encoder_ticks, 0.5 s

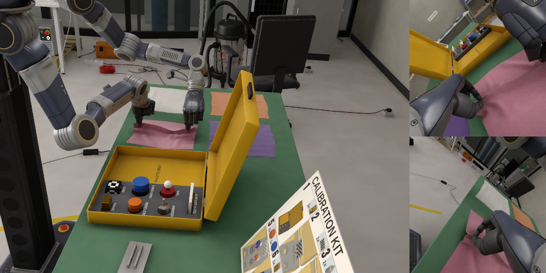R joints -3 29 -70 82 41 -56 -23, 297 182 43, 0 2 -100, 0 100 2, 0, tips 16 42 122, 17 56 124, 7 45 63, -10 43 56, -22 42 51. L joints 48 45 -73 65 82 -77 -84, 483 182 44, 0 -3 -100, 0 100 -3, 0, tips 15 -40 123, 17 -54 124, 7 -45 62, -10 -43 56, -22 -41 51. Torso joints 664. Base. Camera 630 -1131 771, -5 86 -50, 99 9 6
2019,2377,1255,2979,2515,1406,1785,0,16,42,122,17,56,124,7,45,63,-10,43,56,-22,42,51,2595,2564,1214,2787,2977,1175,1091,0,15,-40,123,17,-54,124,7,-45,62,-10,-43,56,-22,-41,51,664,0,0,2048

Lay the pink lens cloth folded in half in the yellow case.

2021,2379,1256,2985,2515,1400,1787,0,19,69,108,22,28,109,6,45,63,-10,43,56,-21,41,51,2596,2566,1216,2791,2978,1171,1095,0,20,-70,107,23,-26,108,7,-45,62,-11,-43,56,-21,-41,51,664,0,0,2048
